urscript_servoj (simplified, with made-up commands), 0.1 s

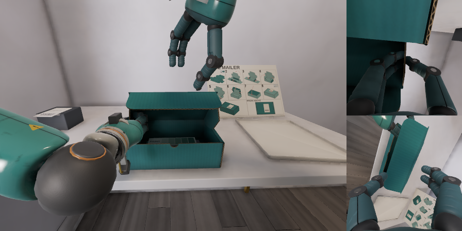R joints 115 55 -87 109 88 -62 53, 501 -29 254, 38 24 -89, 78 43 45, 72, tips 0 -45 145, 12 44 146, -12 44 146. L joints 75 43 -96 114 -21 -94 25, 552 112 122, 99 4 -12, -5 100 -4, 0, tips 0 8 144, 12 -5 146, -12 -6 146. Torso joints 471. Base. Head 0 20. Camera 201 0 263, 94 0 -34, 0 -100 0
right: servoj([1.9994, 0.9563, -1.5137, 1.9081, 1.5280, -1.0888, 0.9325])
right: rq_move(109)
right: set_thumb([0.000, -0.045, 0.145])
right: set_index([0.012, 0.044, 0.146])
right: set_middle([-0.012, 0.044, 0.146])
left: servoj([1.3017, 0.7514, -1.6697, 1.9915, -0.3679, -1.6387, 0.4382])
left: rq_move(255)
left: set_thumb([0.000, 0.008, 0.144])
left: set_index([0.012, -0.005, 0.146])
left: set_middle([-0.012, -0.006, 0.146])
set_torso([0.471])
set_base([0.000, 0.000, 0.0000])
set_head([0.0005, 0.3507])

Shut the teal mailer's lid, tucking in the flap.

right: servoj([1.9893, 0.9305, -1.5039, 1.8700, 1.5300, -1.0896, 1.0856])
right: rq_move(108)
left: servoj([1.3019, 0.7496, -1.6700, 1.9889, -0.3674, -1.6388, 0.4374])
left: set_thumb([0.000, -0.020, 0.126])
left: set_index([0.012, 0.017, 0.134])
left: set_middle([-0.012, 0.013, 0.136])
set_head([-0.0014, 0.3515])
